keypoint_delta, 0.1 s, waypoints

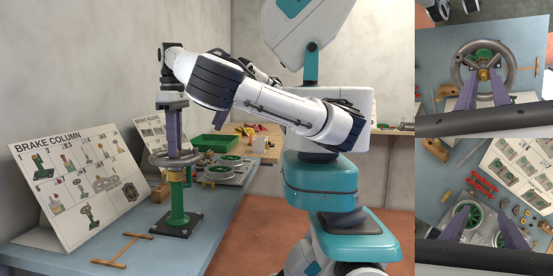R 37 159 1183, -41 91 11, -14 -18 97, 60. L -92 176 778, 0 100 0, -26 0 -97, 25. Camera 1219, 0 18 98, 100 1 0

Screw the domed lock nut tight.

R501500500500501497499499505 L500500501502499525499499473
